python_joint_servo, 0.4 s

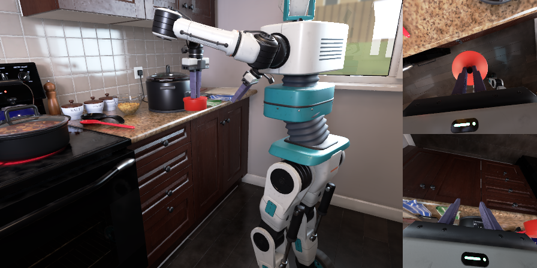R joints 71 41 -80 134 41 -85 71, 453 -80 981, 59 19 -79, -31 95 0, 59. L joints 117 50 -109 113 103 -84 -111, 429 221 1041, 7 1 -100, 15 -99 0, 16. Torso joints 400. Base. Camera -487 934 1226, 74 -60 -31, -64 -77 -3
right.servo_j([1.241, 0.711, -1.399, 2.330, 0.724, -1.491, 1.245])
right.gripper.move(0.059)
left.servo_j([2.044, 0.873, -1.898, 1.975, 1.796, -1.472, -1.945])
left.gripper.move(0.016)
torso.move(0.400)
base.move(0.000, 0.000, 0.000)

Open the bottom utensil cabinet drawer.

right.servo_j([1.241, 0.711, -1.400, 2.329, 0.723, -1.492, 1.245])
left.servo_j([2.044, 0.873, -1.898, 1.974, 1.797, -1.473, -1.946])
left.gripper.move(0.000)
base.move(0.001, 0.000, 0.035)
